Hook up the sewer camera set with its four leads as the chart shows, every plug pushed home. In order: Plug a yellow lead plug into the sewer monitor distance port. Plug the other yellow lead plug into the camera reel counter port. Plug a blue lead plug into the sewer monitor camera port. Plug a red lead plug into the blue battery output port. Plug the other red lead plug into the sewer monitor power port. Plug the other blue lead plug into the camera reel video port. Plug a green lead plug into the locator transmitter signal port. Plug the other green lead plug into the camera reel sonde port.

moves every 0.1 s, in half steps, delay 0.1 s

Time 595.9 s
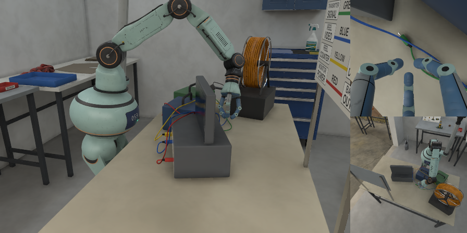C520 R558610543485587454529549583022t500481646i516509646m484510647e505493574

R500508496
hold
hold
R502512496500504500500
R504524491500510500500
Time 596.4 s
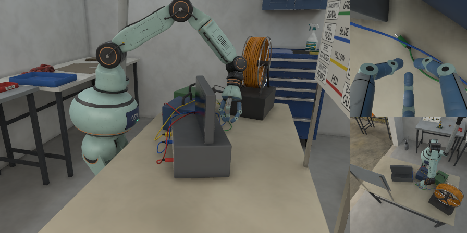C520 R558612542483588456532547582022t500481646i516509646m484510647e506496572

R504528491498512499500
R503526493499512497500
R502524496501512498500
R501522498500510500500
R501520498500506500500
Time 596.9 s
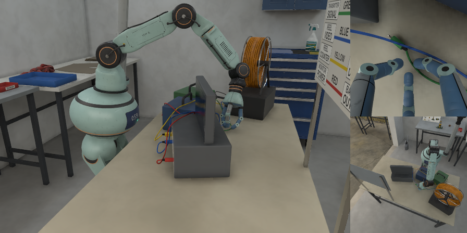C520 R559619540478588458541547578022t500481646i516509646m484510647e510503571

R501516498
R500510500
hold
Rt500505500i497500501m504499501
Rm504500501
R499506497t500505500i497500501m504500501
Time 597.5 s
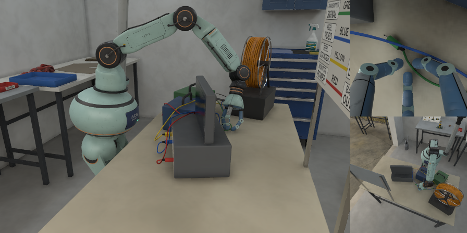C520 R559621540478588459543547577018t500482646i515507646m485507646e511505570

Rt500505500i497500501m504500501
Rt500505500i497500501m504500501
Rt500505500i497500501m504500501
Rt500505500i496500501m504499501
Rt500505500i496500501m504499500
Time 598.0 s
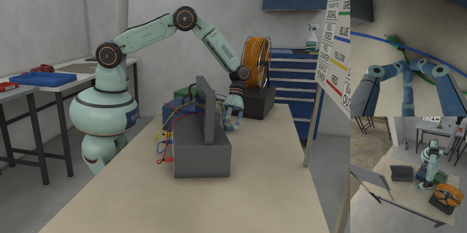C520 R559622540478588459543547577003t500490647i510504646m492503646e511505570

Rt500505500i496500501m505499500
Rt500506499i495499500m506498500
Rt500507499i494499500
Ri494498499m506498499
Ri492498499
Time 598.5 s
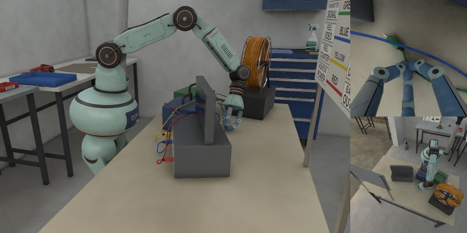C520 R559621540478588459543547577000t500493649i508502648m494502648e511505570

Rt500510495i491496495m510496495
Rt500515492i485493491m516492491
Rt500518490i482491487m520490487
R504508491i482491488
R515508480500496500500
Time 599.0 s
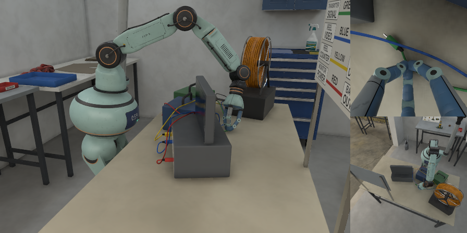C520 R559621540478588459543547577000t500493649i506502648m494502649e511505570

R525506467500492500500
R533506453500490500500
R538506447500486500500
R540506441500482500500
R541506439498480499500
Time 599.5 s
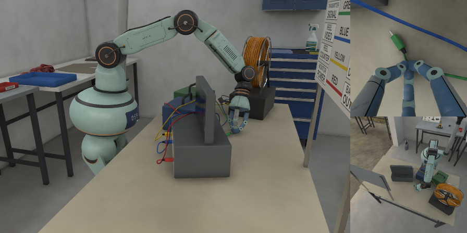C520 R566621531481589458537547580000t500494649i507503648m495503648e513510566

R540508441498478499500
R536508450498476499500
R531506463498476499500
R520506483498478499500
R504508506498480499500
